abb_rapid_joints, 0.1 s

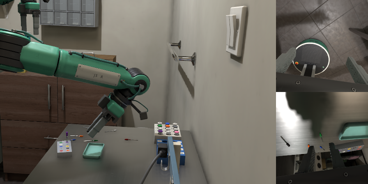R joints 81 61 -99 42 109 -114 14, 500 -663 35, -54 35 -77, -55 -84 0, 31. L joints 103 6 -78 78 -80 106 -105, 574 -71 306, 0 0 -100, 0 -100 0, 110. Torso joints 581. Camera -43 -1442 392, 67 71 -23, 73 -68 4
T_ROB_R: MoveAbsJ [81.5,61.4,-99.3,42.2,109.0,-114.3,14.0], vmax, fine, tool0;
T_ROB_R: g_MoveTo 31.2;
T_ROB_L: MoveAbsJ [102.8,5.7,-77.6,78.1,-80.1,105.7,-104.8], vmax, fine, tool0;
T_ROB_L: g_MoveTo 110.0;
Set_torso [581.2];

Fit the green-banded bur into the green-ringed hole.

T_ROB_R: MoveAbsJ [80.9,61.2,-99.3,41.8,109.0,-114.0,13.6], vmax, fine, tool0;
T_ROB_R: g_MoveTo 18.2;
T_ROB_L: MoveAbsJ [102.8,5.6,-77.6,78.1,-80.1,105.7,-104.8], vmax, fine, tool0;
